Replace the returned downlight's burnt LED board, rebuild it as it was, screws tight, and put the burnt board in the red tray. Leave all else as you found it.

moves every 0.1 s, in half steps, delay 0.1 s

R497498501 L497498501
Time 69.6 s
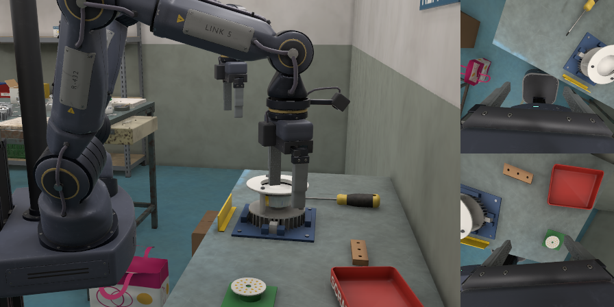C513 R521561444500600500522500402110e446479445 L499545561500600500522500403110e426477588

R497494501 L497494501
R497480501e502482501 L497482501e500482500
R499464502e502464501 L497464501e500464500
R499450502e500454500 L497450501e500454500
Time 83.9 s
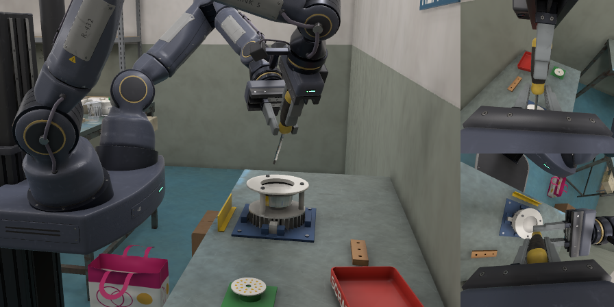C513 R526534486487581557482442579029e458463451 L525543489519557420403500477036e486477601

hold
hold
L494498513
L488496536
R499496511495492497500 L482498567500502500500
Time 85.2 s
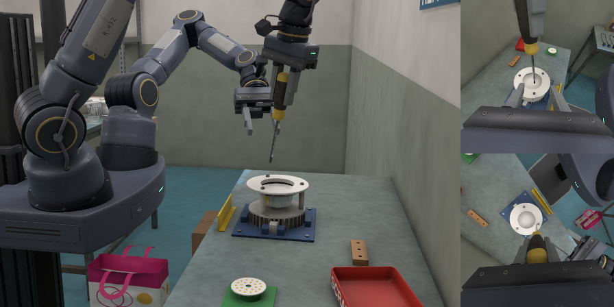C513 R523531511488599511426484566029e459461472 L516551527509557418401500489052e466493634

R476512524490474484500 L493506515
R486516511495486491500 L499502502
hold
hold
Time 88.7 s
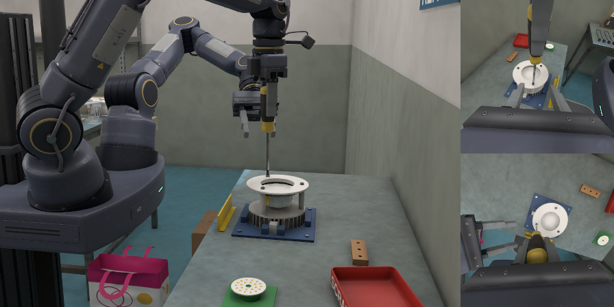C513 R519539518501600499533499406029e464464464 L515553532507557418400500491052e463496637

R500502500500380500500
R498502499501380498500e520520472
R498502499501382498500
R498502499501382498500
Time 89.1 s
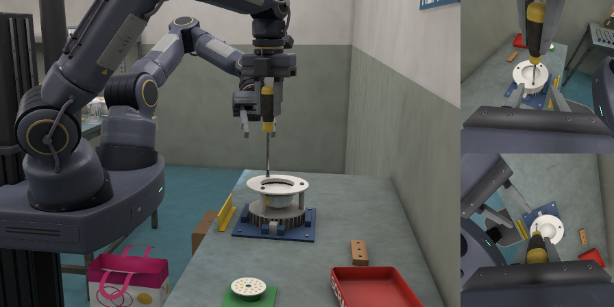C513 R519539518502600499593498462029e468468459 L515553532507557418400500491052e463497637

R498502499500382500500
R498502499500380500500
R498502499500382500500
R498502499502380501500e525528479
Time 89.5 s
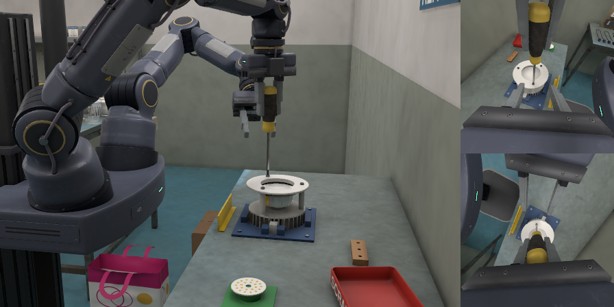C513 R519539518501600500590499544029e471471455 L515553532507557418400500491052e463497637

R498502499500382500500
R498502499500380500500
R496502498500382500500
R496502498500380500500e525532485
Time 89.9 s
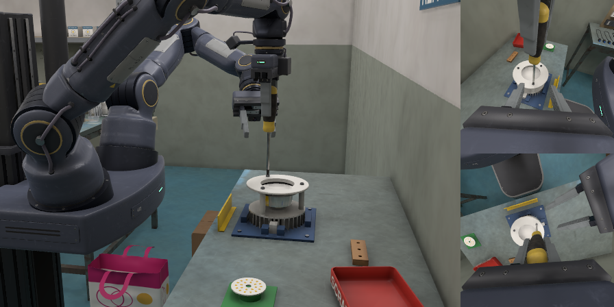C513 R519539518500600501527499596029e476476452 L515553532507557418400500491052e463497637

R496502498500380500500
R499502497500390500500
R499502497502428501500
R499502497502470501500
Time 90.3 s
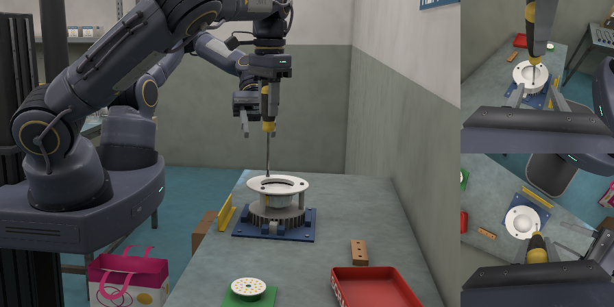C513 R519539518500600501451499587029e480482450 L515553532507557418400500491052e463497637

R498502499500494500500
hold
hold
R497494497
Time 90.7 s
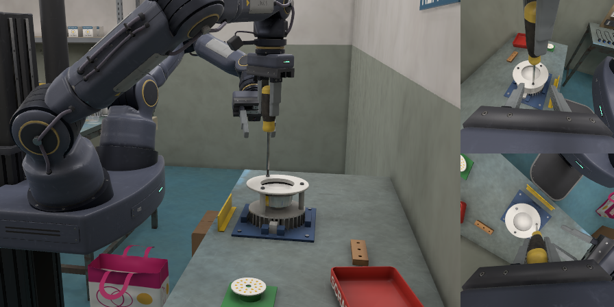C513 R519539518499600500446499584029e480483450 L515553532507557418400500491052e463497637

R497488497500508500500
R497488497501550498500
R496494498501596498500e485480504
R496496498502620501500
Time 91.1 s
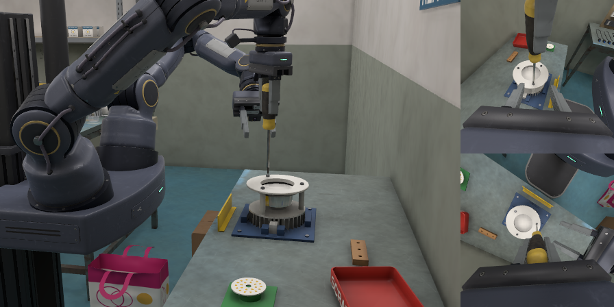C513 R519537518500600501466499594029e479481450 L515553532507557418400500491052e463497637

R498496499502626501500
R498498499500626500500
R498498499501624498500
R499498497501626498500
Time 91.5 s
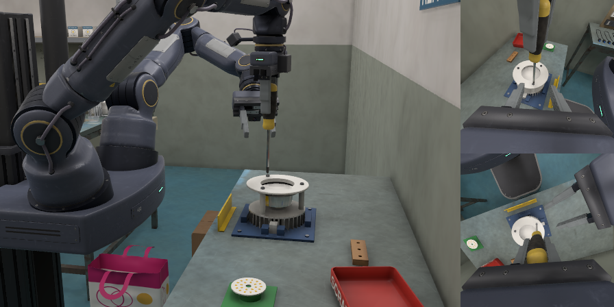C513 R519537518501600501552499585029e475476452 L515553532507557418400500491052e463496637

R499498497502624501500e482480516
R499498497502626501500
R497498497500624500500
R496496498500624500500
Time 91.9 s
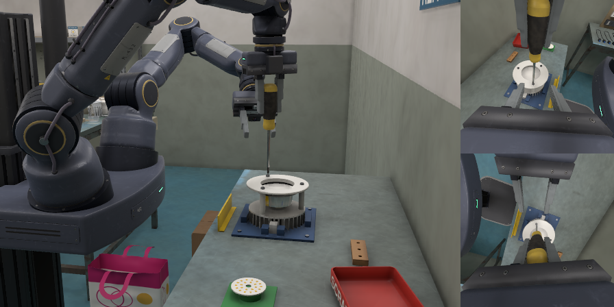C513 R519537518502600500600498501029e469469457 L515553532507557418400500491052e463497637

R496498498500624500500
R498498499501626498500e487486518
R498498499501626498500
R497500497502626501500
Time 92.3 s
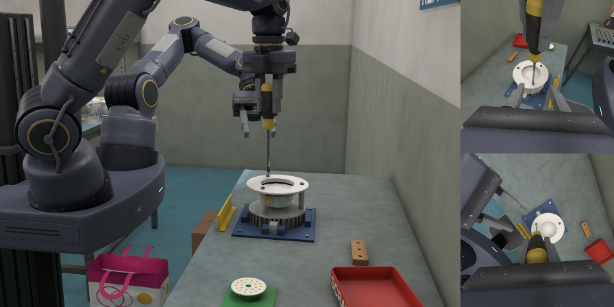C513 R519537518502600499572498430029e466467460 L515553532507557418400500491052e463496637

R496498498502624501500
R496498498503626499500
R496498498501624498500
R496498498500624500500
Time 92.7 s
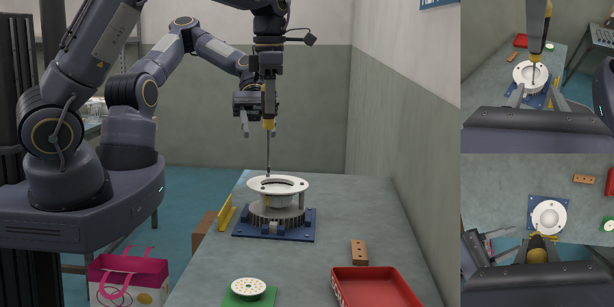C513 R519537518501600499490499401029e463464465 L515553532507557418400500491052e463496637

R496498498502624501500
R496498498502626501500
R496498498501626498500
R498498499501624498500e488494521
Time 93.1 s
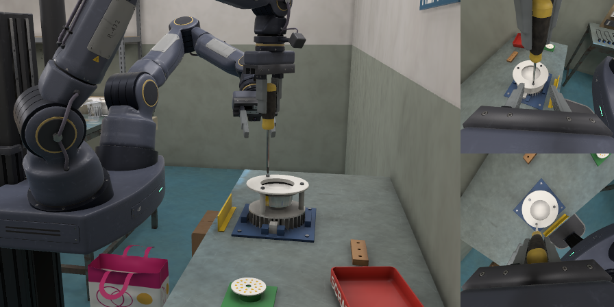C513 R519537518499600499416499446029e460461470 L515553532507557418400500491052e463496637

R498498499500626500500
R499498497502626501500
R496498498500620500500
R496498498501596498500
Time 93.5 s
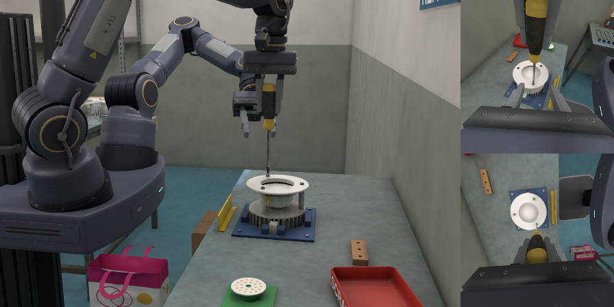C513 R519537518499600500405499531029e457460475 L515553532507557418400500491052e463496637

R498498499501568498500
R498498499500554500500
R496500498500550500500e490498522
R496502498500544500500e479496545
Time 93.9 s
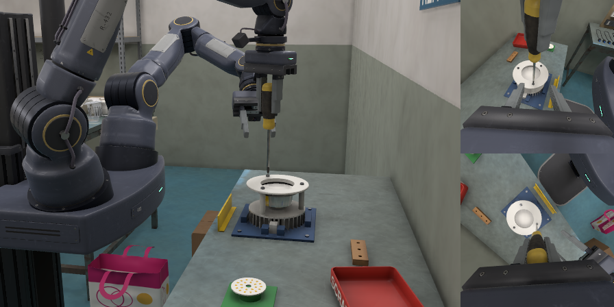C513 R519537518499600501432499573029e454459478 L515553532507557418400500491052e463496637

R496506498500528500500e480498548
R498510499500502500500e489502533
R499508497500452500500e501504507
R497504497500406500500
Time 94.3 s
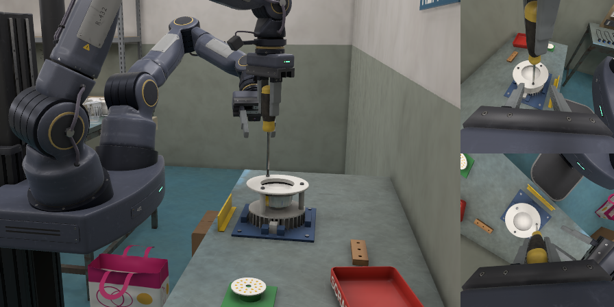C513 R519539518499600501441499581029e450458486 L515553532507557418400500491052e463496637

R497504497498378499500
R497504497498374499500
R500502496497374501500
R500502496497370501500
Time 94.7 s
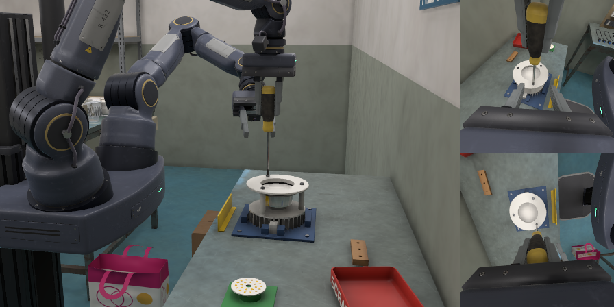C513 R519539518499600500400499500029e454459480 L515553532507557418400500491052e463497637

R500502496500372500500
R498502495500374500500
R497502497498374499500
R499502497498372499500
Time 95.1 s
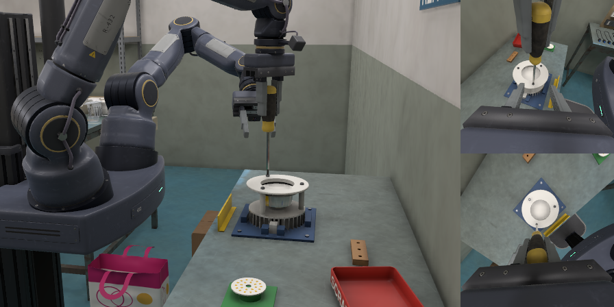C513 R519539518499600499430499429029e456460476 L515553532507557418400500491052e463497637

R499502497498374499500
R500502496500372500500
R499502497500374500500
R499502497498374499500
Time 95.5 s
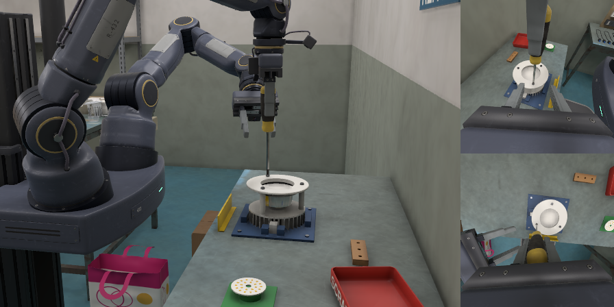C513 R519539518500600499512499401029e459461471 L515553532507557418400500491052e463497637

R499502497499372497500
R499502497500374500500
R499502497500374500500
R498502499500370500500
